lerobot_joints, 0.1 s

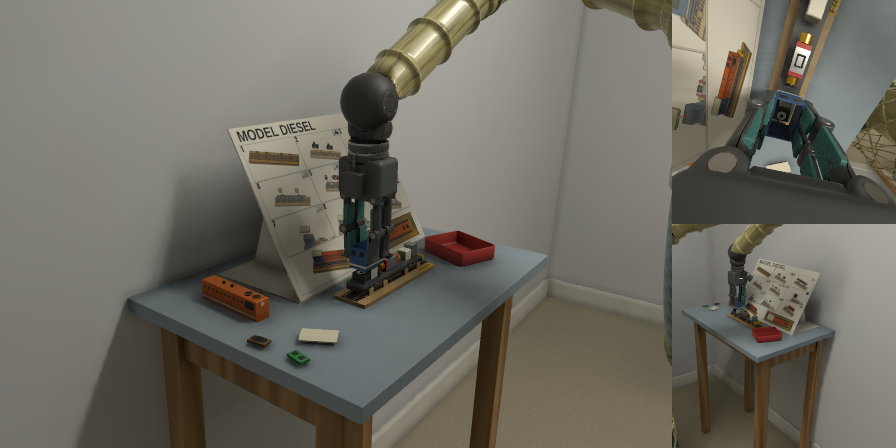R joints 119 44 44 125 -86 -59 -7, 590 -193 85, -1 -1 -100, -98 21 1, 31. Torso joints 673. Camera 268 616 395, 40 -86 -30, -90 -43 1
{"j1.pos": 118.9, "j2.pos": 44.1, "j3.pos": 43.9, "j4.pos": 124.7, "j5.pos": -85.9, "j6.pos": -59.3, "j7.pos": -6.6, "grip.pos": 28, "t1.pos": 672.6}

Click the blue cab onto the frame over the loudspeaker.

{"j1.pos": 118.5, "j2.pos": 43.8, "j3.pos": 43.7, "j4.pos": 124.6, "j5.pos": -86.2, "j6.pos": -58.9, "j7.pos": -6.4, "grip.pos": 20, "t1.pos": 672.6}
